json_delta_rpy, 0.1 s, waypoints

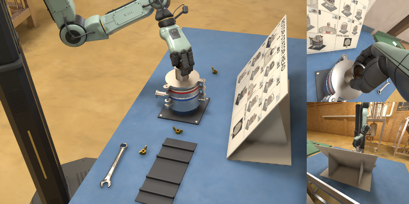R 499 -213 201, -2 -1 -100, 10 -100 1, 41, tips 19 26 149, 31 85 150, 8 87 150, -13 51 67. Base. Camera 56 -1491 1110, 19 76 -62, 95 -31 -9

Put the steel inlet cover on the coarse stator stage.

{"arm": {"position": {"x": 0.1, "y": -0.1, "z": -1.1}, "rotation": {"roll": 0.0, "pitch": -0.5, "yaw": 0.1}, "grip": 0.22, "thumb": {"thumb_x": 3.1, "thumb_y": 36.9, "thumb_z": -12.2}, "index": {"index_x": -2.5, "index_y": -18.3, "index_z": -5.0}, "middle": {"middle_x": -0.4, "middle_y": -19.6, "middle_z": -6.9}, "ring": {"ring_x": 0.0, "ring_y": 0.0, "ring_z": -0.1}}, "base": {"forward": -0.3, "left": 0.0, "turn_left": 0.0}}
